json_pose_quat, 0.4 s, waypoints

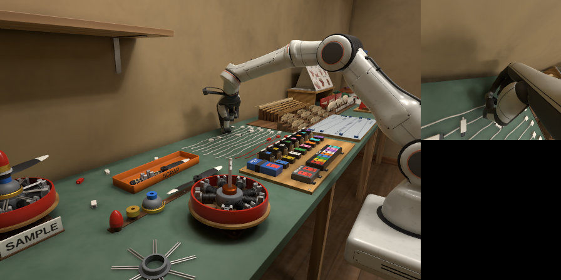R 810 -188 4, -5 -4 -100, 70 -71 0, 6, tips 24 46 155, 25 85 157, 9 62 105, -14 57 94, -30 56 85. Base. Camera 111 821 334, 59 -76 -29, -79 -62 1
{"arm": {"position": [0.810, -0.188, 0.004], "rotation": [0.011, 0.925, 0.378, -0.029], "gripper": 0.006, "thumb": [0.024, 0.046, 0.155], "index": [0.025, 0.085, 0.157], "middle": [0.009, 0.062, 0.105], "ring": [-0.014, 0.057, 0.094], "little": [-0.030, 0.056, 0.085]}, "base": [0.000, 0.000, 0.000]}

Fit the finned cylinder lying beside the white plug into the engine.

{"arm": {"position": [0.811, -0.188, 0.005], "rotation": [0.011, 0.927, 0.374, -0.029], "gripper": 0.000, "thumb": [0.025, 0.051, 0.152], "index": [0.026, 0.080, 0.154], "middle": [0.009, 0.061, 0.100], "ring": [-0.014, 0.057, 0.090], "little": [-0.029, 0.056, 0.081]}}
